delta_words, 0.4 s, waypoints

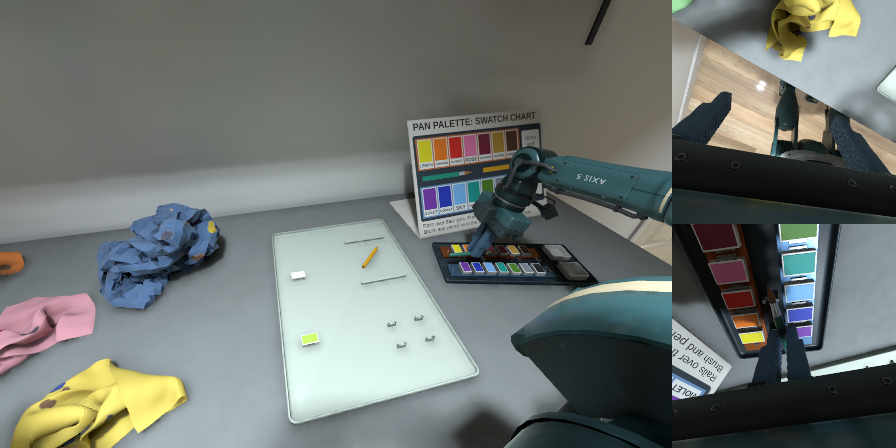R 313 427 489, -26 97 -3, 10 -1 -99, 8. L -309 196 28, 0 100 0, 87 0 50, 110. Base. Head -30 36. Camera 479, 0 59 81, 100 0 0

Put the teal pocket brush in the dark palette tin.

R right 10 down 9 away 9 cw 7 tipright 1 close 8 L right 0 B500500500
